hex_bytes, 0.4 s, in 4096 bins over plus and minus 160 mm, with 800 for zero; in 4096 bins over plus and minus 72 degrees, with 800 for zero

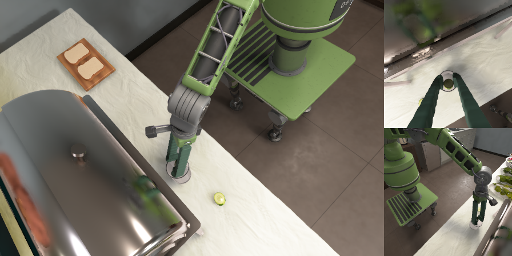R -167 805 277, -29 95 -11, -37 -1 93, 33. Camera 927, -12 89 44, 99 14 0

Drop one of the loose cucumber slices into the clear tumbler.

7EF7FC8377FF7F87FBC42
